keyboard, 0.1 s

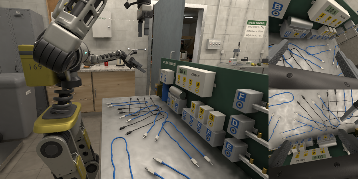R 45 -74 773, 0 100 0, -20 0 98, 110. L 57 133 958, 77 42 -48, -28 -45 -85, 110. Base. Camera 445, 0 29 96, 100 -1 0

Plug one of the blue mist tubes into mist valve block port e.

L> d1 f9 w6 i3 q1
